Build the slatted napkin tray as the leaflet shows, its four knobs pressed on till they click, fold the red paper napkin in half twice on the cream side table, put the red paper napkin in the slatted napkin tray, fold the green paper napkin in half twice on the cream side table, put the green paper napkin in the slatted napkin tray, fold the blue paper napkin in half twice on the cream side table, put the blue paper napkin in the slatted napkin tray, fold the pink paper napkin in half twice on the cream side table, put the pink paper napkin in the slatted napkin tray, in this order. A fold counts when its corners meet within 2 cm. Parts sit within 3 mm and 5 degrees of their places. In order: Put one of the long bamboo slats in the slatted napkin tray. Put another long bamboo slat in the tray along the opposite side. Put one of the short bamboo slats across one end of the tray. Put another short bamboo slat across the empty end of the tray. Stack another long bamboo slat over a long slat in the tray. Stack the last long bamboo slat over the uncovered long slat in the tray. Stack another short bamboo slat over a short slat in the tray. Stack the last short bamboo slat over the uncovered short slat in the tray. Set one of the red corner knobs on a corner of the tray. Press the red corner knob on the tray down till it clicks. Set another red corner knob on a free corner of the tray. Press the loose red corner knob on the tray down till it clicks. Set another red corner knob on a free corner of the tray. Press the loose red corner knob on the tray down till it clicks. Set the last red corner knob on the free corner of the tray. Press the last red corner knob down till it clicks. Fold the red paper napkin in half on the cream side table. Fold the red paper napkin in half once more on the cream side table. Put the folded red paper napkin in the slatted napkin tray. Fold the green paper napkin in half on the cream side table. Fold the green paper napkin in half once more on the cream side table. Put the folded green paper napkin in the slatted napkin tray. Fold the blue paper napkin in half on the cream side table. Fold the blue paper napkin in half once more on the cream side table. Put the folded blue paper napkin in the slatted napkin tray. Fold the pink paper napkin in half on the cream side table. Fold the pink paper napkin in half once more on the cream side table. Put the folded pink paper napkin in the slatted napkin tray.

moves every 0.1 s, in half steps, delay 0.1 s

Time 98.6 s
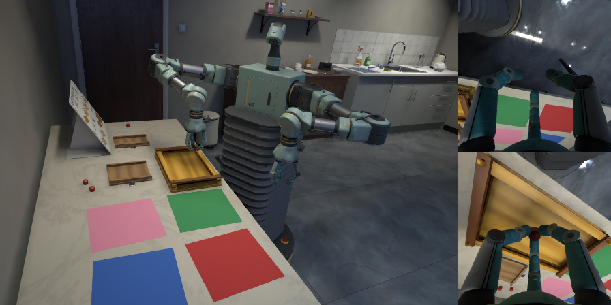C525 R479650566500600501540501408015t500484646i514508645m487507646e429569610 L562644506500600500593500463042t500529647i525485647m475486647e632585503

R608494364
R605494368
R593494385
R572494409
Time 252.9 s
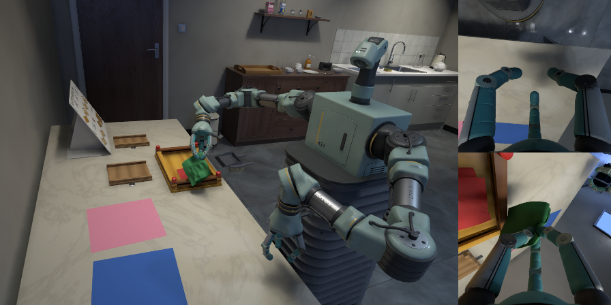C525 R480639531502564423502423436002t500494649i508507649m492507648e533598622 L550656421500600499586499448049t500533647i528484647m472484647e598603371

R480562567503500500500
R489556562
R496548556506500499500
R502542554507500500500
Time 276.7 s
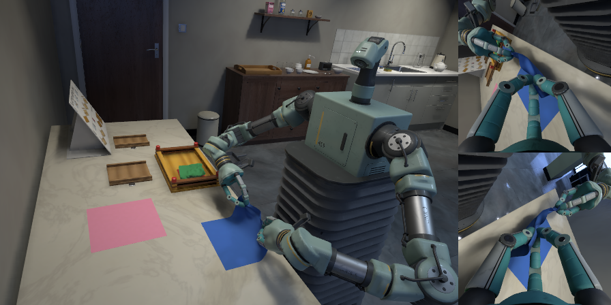C525 R524650473553546429433471432000t500494648i506507649m493506648e518634580 L539650438483545588596529504000t500505649i506494649m492494649e617626374

R437504474525536426500 L436504472537464433500
R441516476528538431500 L439516475532462434500
R445526480531536438500 L443526476526462435500e461512519
R451532482532536444500 L451532479521464438500e466520522
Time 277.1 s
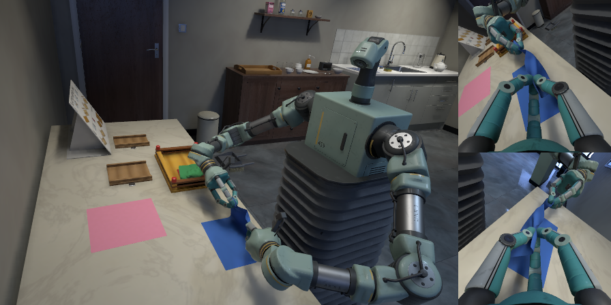C525 R513651469555533423417513446000t500494648i505507649m493506648e516633575 L528651433480533592596487525000t500505649i506494648m492494649e609626376

R457536483532534449500 L457536481516466442500e470518520
R463534485533532455500 L465536484510470446500e474516518
R470534490534528461500 L470534487505472449500e477512515
R474532491533526465500 L473530490503474452500e478506513
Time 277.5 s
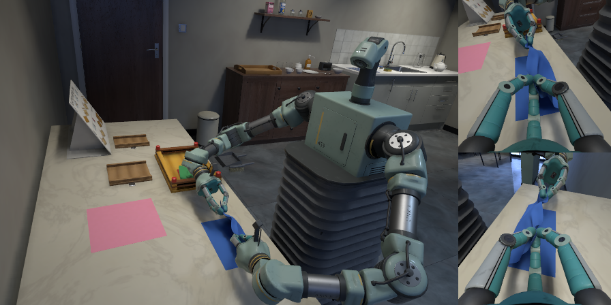C525 R506657466549533419417545468000t500494648i505507649m493506648e514632573 L520657430474532591580454539000t500505649i506494648m492494649e605629379

R478528493533524469500 L477528491500476456500
R482526494530520473500 L482526491500480460500
R490518497521514481500 L489518494499486472500
hold
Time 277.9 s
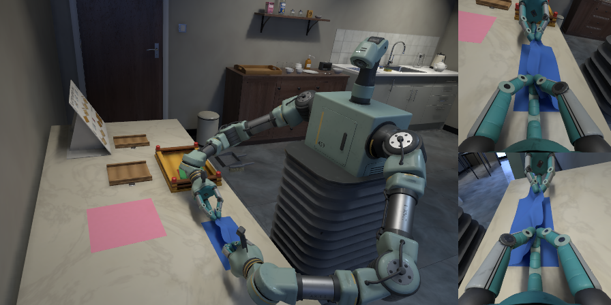C525 R502662465545539420424564488000t500494648i505507648m493506648e512630571 L516662428471539588560436548000t500505649i506494648m492494649e603628380

hold
hold
hold
hold
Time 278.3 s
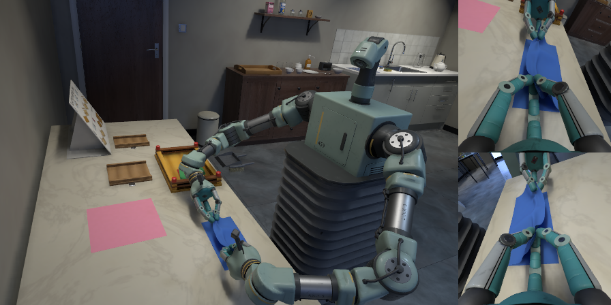C525 R501663464544540420426566492000t500494648i505507648m493506648e512630571 L516663427471540587556434550000t500505649i506494648m492494649e603628379

hold
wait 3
R494504498509504494500 L496504499500496487500
R488512496518508486500 L488512496499492477500
R485516494523510482500 L486516495499490472500
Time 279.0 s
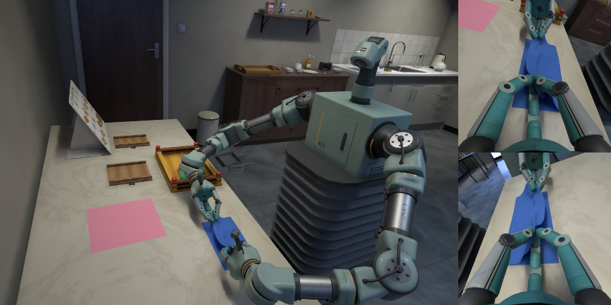C525 R500664464544542421428570497000t500494648i505507648m493506648e511629570 L514664427472542586550430551000t500505649i506494648m492494649e601627379

R488516496521510485500t500510495i490490494 L490514493498490476500t500489494
R494506501513506492500t500505496i495493495m505495496 L496506495497494483500t500495496i495505496m508507495
R499496502t500496498i503498497m497499498 L500496497t500504497i503501497m499502496
R503490502t500490498i509501498m492503499 L502492501t500511498i508498498m494498497
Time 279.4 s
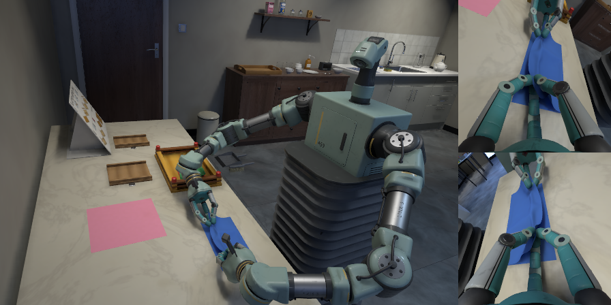C525 R499666464544546423432573505000t500492648i505506647m493505647e510627568 L513666426473546585542426553000t500507648i506495647m492495648e599625380

R502490504t500490499i511502499m492504500 L503490502t500510498i509497499m492496498
R497492515500500500500 L507490490t500508499
R489494529i504502500 L513492475t500503500m496498501
R480496547 L522494454
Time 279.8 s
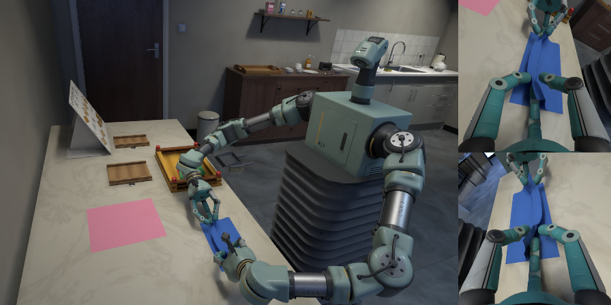C525 R497665466544546423432573505019t500483647i515508646m485509647e510626570 L514665424473546585541426553019t500518646i515492646m485491646e599625379

R474496563 L529496437e515502493
R470490575 L535492429t500499500m501500500e519500491
R470478577t500496500i504502501m496502500 L536480427t500504500i504497500m496498500e520498490
R477444568499498504500t500487500i511507501m489506500 L531446441497500500500t500513500i511493500m489494500
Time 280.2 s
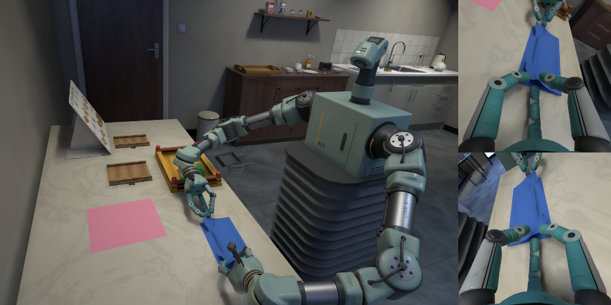C525 R493664476544546423432573505020t500482647i516509646m484509647e511624577 L519664414473546585541426553020t500518646i516491646m484491647e603624377

R491414556498496513500t500485500i513508500m487507500 L523418462487502500500t500520500i517490500m483490500
R519416539498490536500i510506500m490506500 L511422508466508499500
R547444530496482559500 L505452551441512496500
R571478522497474578500 L496486586422518495500
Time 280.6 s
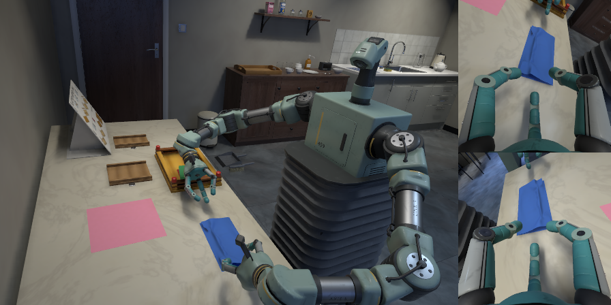C525 R494653484539552424421562502049t500467647i528516647m472516647e511617587 L521654412476559577543435563057t500537647i531482646m469482647e606616372

R579494518497470585500 L492504601413520493500
R580500517499466586500 L488512608413524490500
R580504517500462584500 L488516608414526489500
R578504515498456580500 L487516602416526485500e353442571
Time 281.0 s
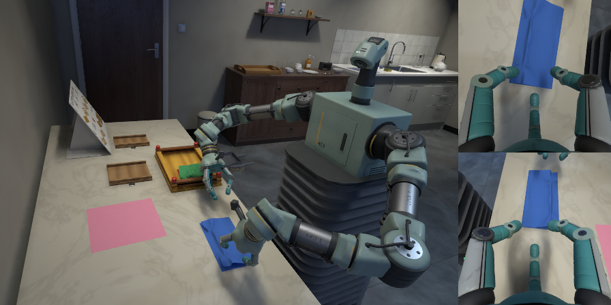C525 R506653487524567430403518485050t500467647i528516647m472517647e514614595 L520656428488590543550468581059t500538647i532481646m467481647e592607375

R575504516495450578500 L490516594422526485500e348442591
R569502514491444573500 L493512577435520487500e371450591
R565504513486438569500 L496508556451516489500e402460579
R560504512481434563500 L499502532472508494500
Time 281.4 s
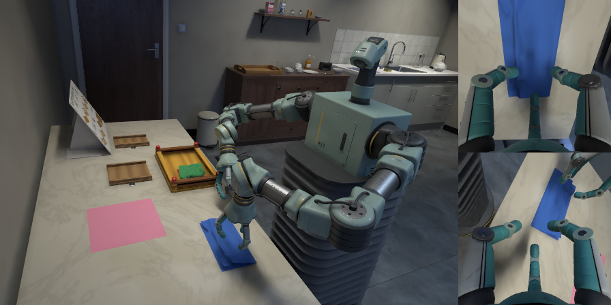C525 R517654490514572432413476456050t500467647i528516647m472517647e517614599 L518659440498600505559497580059t500538647i532481646m467481647e570598388

R559504511478432561500
R556502512476432559500
R556502509474432558500
R554504510473434560500
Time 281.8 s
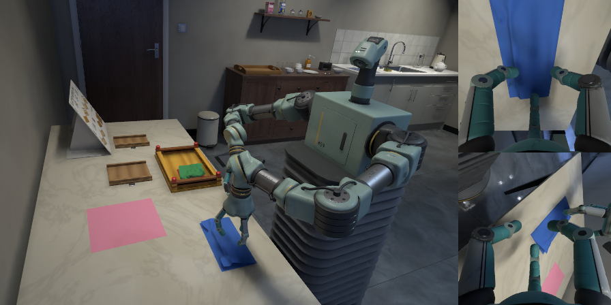C525 R527655491517568429449444435050t500467647i528516647m472517647e521616603 L518660442500600500561500580059t500538647i532481646m467481647e567596391

R553506512472434559500
R553504512472438559500
R549502511473442557500
R541502508477454548500
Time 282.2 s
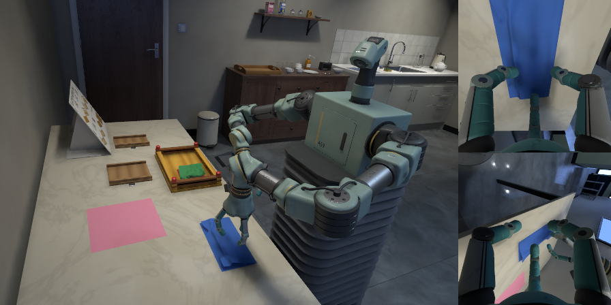C525 R536656494521562425501423436050t500467647i528516647m472517647e525618608 L518660442500600500561500580059t500538647i532481646m467481647e567596391

R531500505484466535500
R519500501490480520500
hold
hold
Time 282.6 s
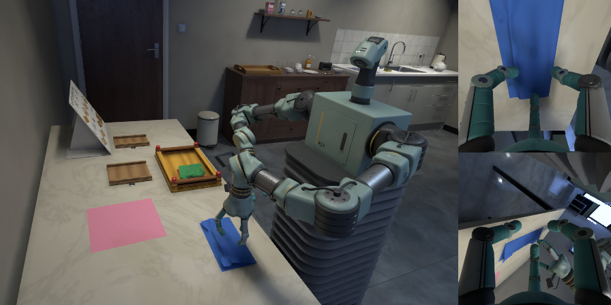C525 R539656494523560424517420442050t500467647i528516647m472517647e527618609 L518660442500600500560500580059t500538647i532481646m467481647e567596391

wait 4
R504498498 L504498498
hold
hold
hold
L500512500500502500500
L496528499
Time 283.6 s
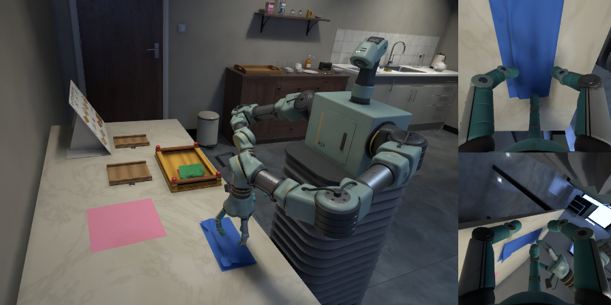C525 R539656494523560424517420442050t500467647i528516647m472517647e527618609 L519660442500600500561500580059t500538647i532481646m467481647e567596391

L493542500498504499500
L493546500
L496542499
L500532500
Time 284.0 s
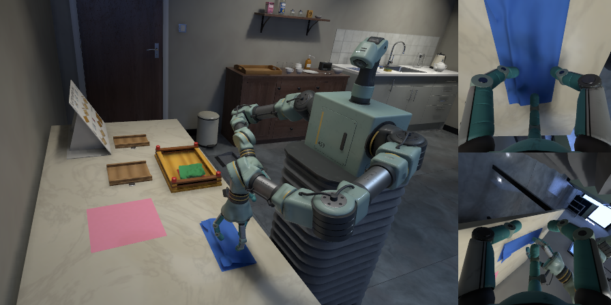C525 R539656494523560424517420442050t500467647i528516647m472517647e527618609 L517667442501600499562500578059t500538647i532481646m467481647e567602393

R504496498 L503520500
L503508500502502501500
L503500500502510501500
L504500501500520500500i501500501
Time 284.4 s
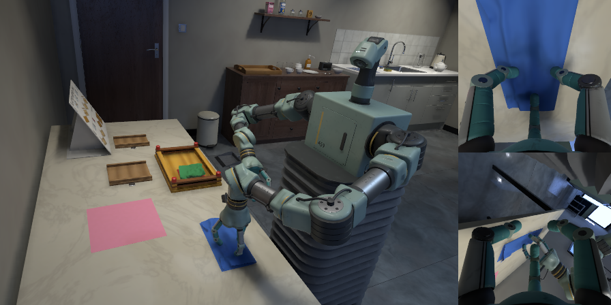C525 R539656494523560424518420442050t500467647i528516647m472517647e527618609 L517670442500600500563500578059t500538647i532481646m467481647e567604393

L506500499500536500500
L507500500500550500500
L509500502500562500500e506522502
L510500503500568500500
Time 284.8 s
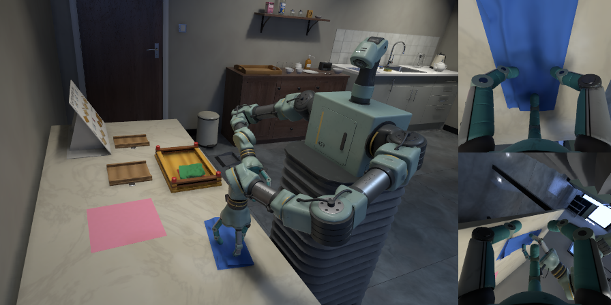C525 R539656494523560424517420442050t500467647i528516647m472517647e527618609 L517670442500600500577500564060t500538647i532481647m467481647e568605393

R503498500 L509500504501572498500
L508500506501572498500
L508500509501574498500
L507500510500574500500
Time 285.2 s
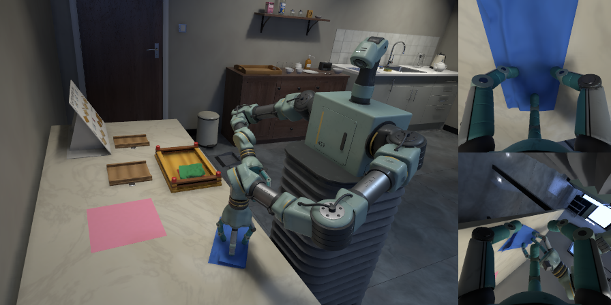C525 R539656494523560424517420442050t500467647i528516647m472517647e527618609 L518670443500600500597500524060t500538647i532481647m467481647e568608394

L508500513500574500500
L508500513500574500500e499522512
L508500516500574500500e498524513
R504498495 L510500517500572500500i502501500e498524513
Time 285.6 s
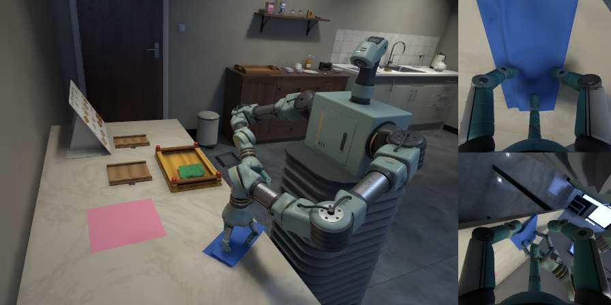C525 R539656494523560424517420442050t500467647i528516647m472517647e527618609 L519670445500600500599500488059t500538647i532481647m467481647e568610395

R511502481 L511500518500568500500e498522513
R519508461 L511500518498564499500
R530520435500504500500 L509500514500552500500m499500500
R535534419500510500500 L507500510500540500500i501499500
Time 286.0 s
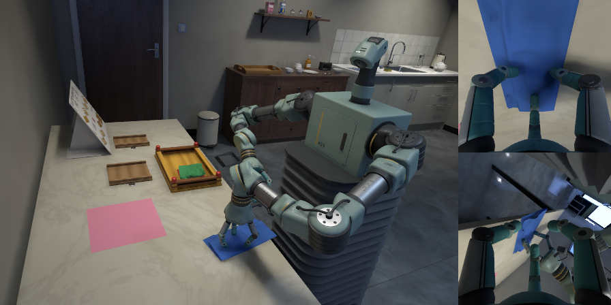C525 R541658489523560424517420442050t500467647i528516647m472517647e526623604 L520670448500600500586500449059t500538647i533482646m467481647e568613396

R531550424500522500500
R521560441500532500500e549608444
R511558466499536502500
R504546481499530502500 L503500502498502499500m500499500
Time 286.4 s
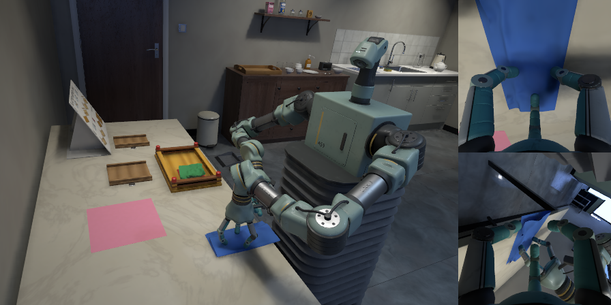C525 R544665479514560422510420441050t500467647i528516647m472517647e531640594 L520670448500600500581500441060t500538646i533481646m467482646e568613397

R502526491499520502500 Li502500501m500499501
hold
L503500500500500500500m500499501
hold
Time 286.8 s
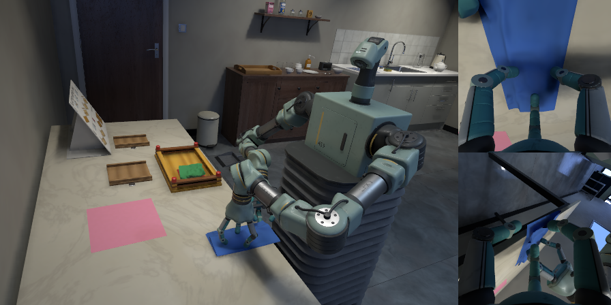C525 R544670477505560420504420440050t500467647i528516647m472517647e536645593 L520670449500600499581500441060t500538646i533481647m467482647e568613397

Li501499501m500498500
hold
hold
hold
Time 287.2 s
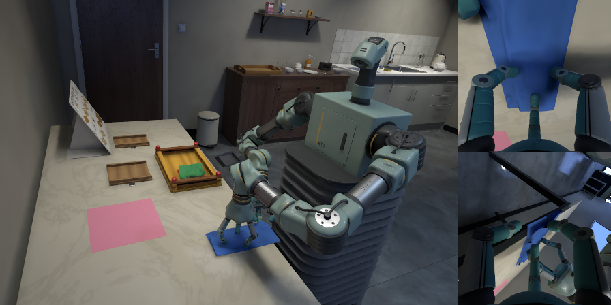C525 R544670477505560420504420440050t500467647i528516647m472517647e536645593 L520670449500600500581500441059t500538646i532481647m467480647e568613397

hold
R503498485
R506498472
R511498458 Li502498500m499500500
R515498456t500504500i496498500m504498500
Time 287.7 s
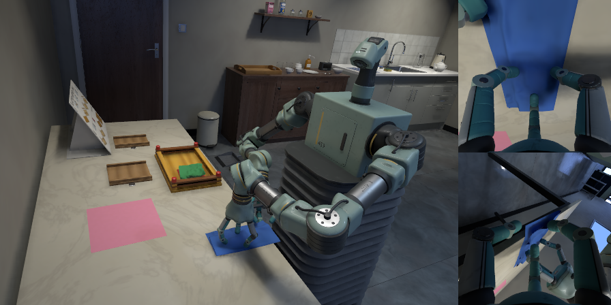C525 R545670474505560420504420440050t500467647i528516647m472517647e536647589 L520670449500600500581500441060t500538646i532481647m467480647e568613397

R516498465t500505500i496497500m505497500 Li503498500
R512496477t500505500i495497500
R510496487t500505500i495497500m505497500 Lm499501500
R508496493t500505500i495497500m505497500
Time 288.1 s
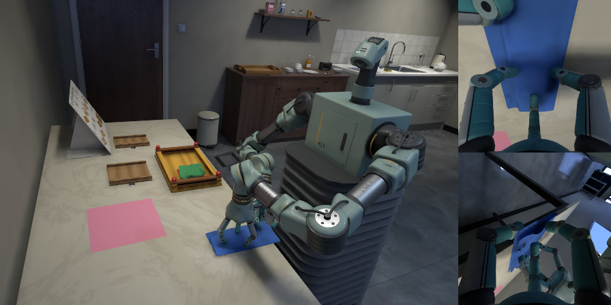C525 R547670469505560420504420440038t500473647i523513647m477514647e536651584 L520670449500600500581500441060t500538646i534480646m467480646e568613397

R508498493t500505500i495497500m505497500 Li501499501
R508498493t500505500i495497500m505497500
R508498493t500505500i495497500m505497500
R506496495t500505500i495497500m505497500 Li501500501
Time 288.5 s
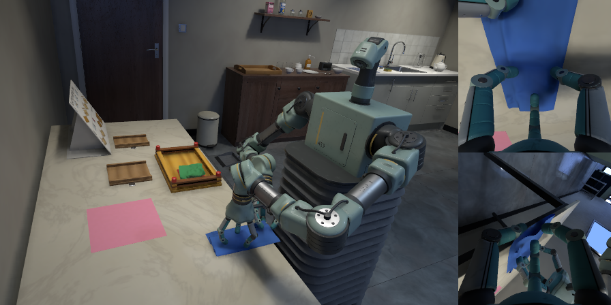C525 R548670468505560420504420440024t500480647i517510647m483510647e536652582 L521670449500600500580500441060t500538646i533481647m467481646e568613397

R506496499t500505500i495497500m505497500
R503496502t500505500i495497500m505497500 Lm499500501
Rt500505500i495497500m505497500 Lm500500501
R499496504t500505500i495497500m505497500
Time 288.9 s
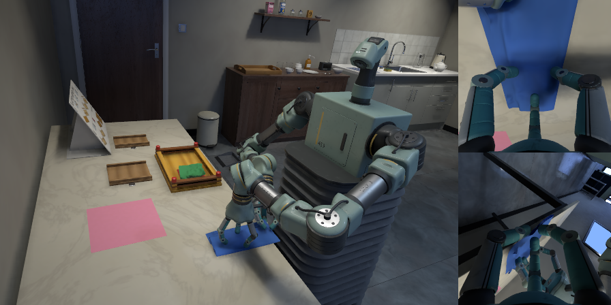C525 R548670468505560420504420440011t500486647i511506647m489507647e536652582 L520670449500600500581500441060t500538646i533481647m467481647e568613397

R499496504t500505500i495497500m505497500
R498496503t500505500i495497499m505497499
R498496503t500505500i494497499m506497499 Lm500500499
R498496503t500505500i495497500m505497500
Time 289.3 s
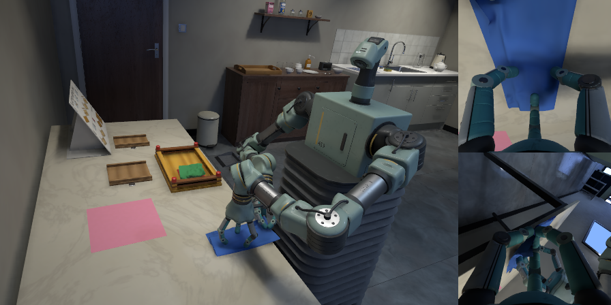C525 R547670468505560420504420440002t500490647i507504647m493505647e536651583 L520670449500600500581500441060t500538646i533481647m467481647e568613397

Rt500506499i495497499m505496499 Lm499499500
Rt500502499i493496499m507495499
R502498501t500507497i493495496m507495496
Rt500511495i489493493m511493493 Li501500500
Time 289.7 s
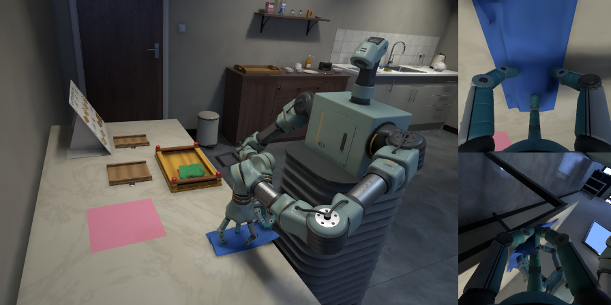C525 R547670469505560420504420440000t500491648i505505648m494505649e536651583 L520670449500600500581500441060t500538646i533481647m467481647e568613397

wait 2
Rm511492493 Lm500501500
hold
R503498500
R501492498504500495500
R497482498506500485500 Lm500499500
R489468494511498471500
R482456491515500456500
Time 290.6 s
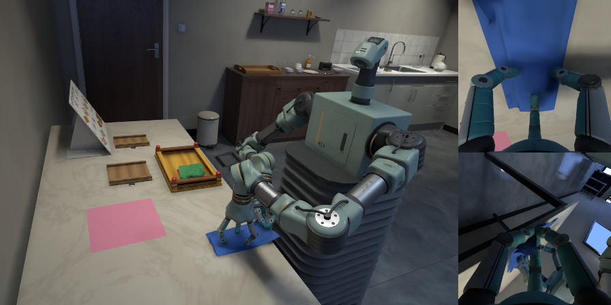C525 R546668469509562422499422438000t500491648i505505648m494505649e532648582 L521670449500600500581500441060t500538646i533481647m467481646e568613397

R474448488518500446500
R468444486518502439500
R463444483516502437500 Lm500500501
R461448481514504438500
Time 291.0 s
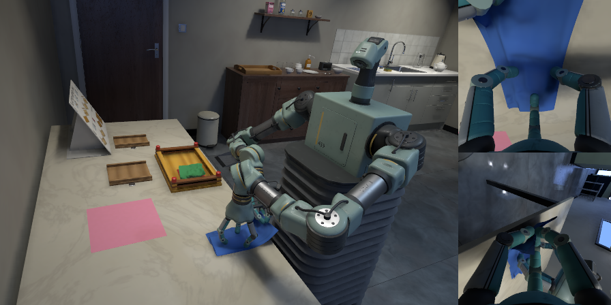C525 R542660467529563428474432431000t500491648i505505648m494505649e520637577 L520670449500600500581500441060t500538646i533481647m467481646e568613397

R463456483512506444500
R465464484511506448500
R469470485508506456500 L499492494m499500500
R471476486507506460500 L492474487
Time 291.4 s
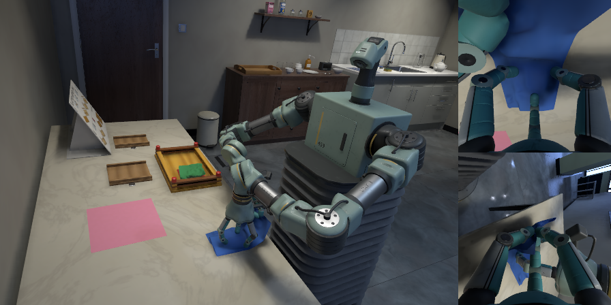C525 R537654464543557430455446428000t500491648i505505648m494505649e514631574 L520670449500600500581500441060t500538646i533481647m468481647e568613397

R471480486507508463500 L491460461t500495500i496502500m504502500
R468482486509510462500 L499452424
R459484482512514454500 L511458391t500499500i499500500m502501500
R449486478516518445500 L519466370t500496499i494503498m506504498e567484430
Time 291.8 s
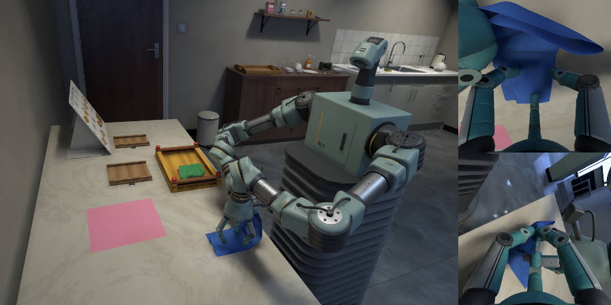C525 R531651462552549430442461429000t500491648i505505648m494505649e512630571 L519664442500600499581500441053t500534646i531482647m470483647e571608391

R440490470520522435500 L522474377t500499500i498501500m501501500
R429496468525528429500 L518480399500502500500t500497499i496502499m504502499
R425506467532532427500 L513486432t500501501i501500501m498499501
R424516469536536427500
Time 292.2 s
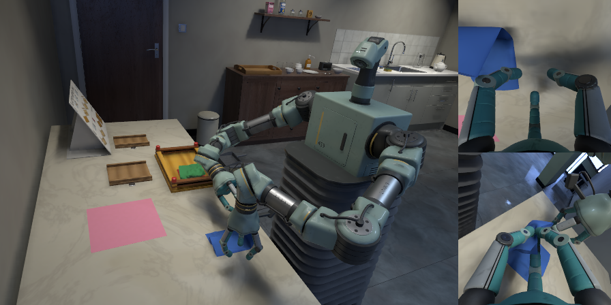C525 R521649457559537428424494435000t500491648i505505648m494505649e510629565 L522661422500600500580500440047t500532646i528484646m473485646e580606382

R427526471543536432500 L504494488
R433536470546536437500e492498447
R440540473550532445500e494500444
R451544476550530452500e500506443
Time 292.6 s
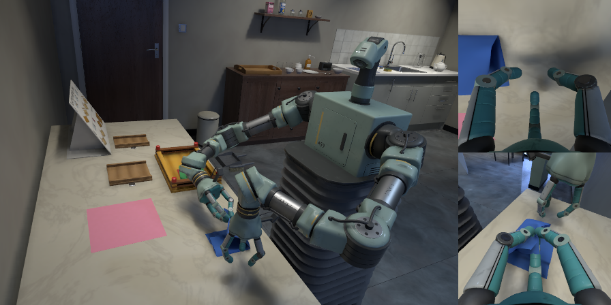C525 R509654452558532425420539455000t500491648i505505648m494505649e509628557 L522660419500600500580500440050t500533647i529484647m471484647e581606381

R461542481549524461500e498500446 L500498513
R469542485545520469500 L498498533
R476538489542516474500 L492498564
R482532491537512480500e497490450 L488498590
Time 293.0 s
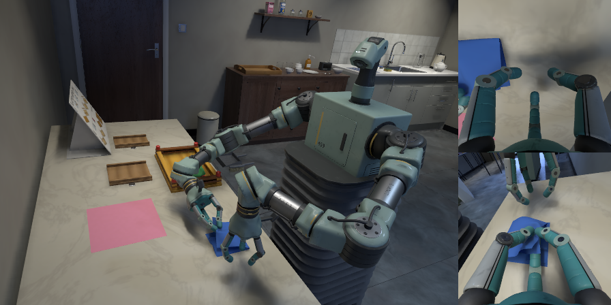C525 R502662449556539427427566480000t500491648i505505648m494505649e508627549 L522660422500600500580500440050t500533647i529484647m471484647e579606383

R488522493528508486500e501494458 L485500608
R494512498e503500472 L486506614
R500506500507502498500e502500484 L487520598
L490538570
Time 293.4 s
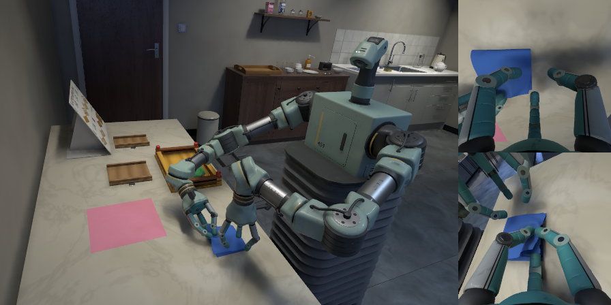C525 R499666448556545431433574494000t500491648i505505648m494505649e508627545 L520661439500600499580500440050t500533647i529484647m471484647e569606392

L494548538
L498548516
L501534506
L502518501
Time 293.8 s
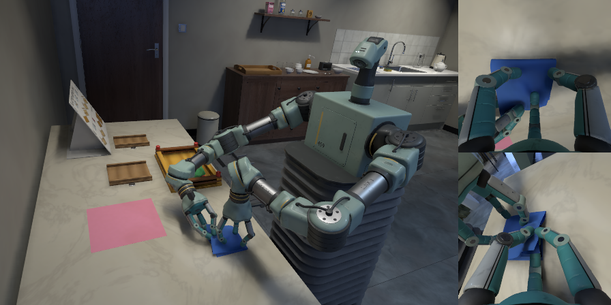C525 R499666448556546431433574494000t500491648i505505648m494505649e508627545 L518669446500600499580500440050t500533647i529484647m471484647e568612396

hold
hold
hold
Li500499500
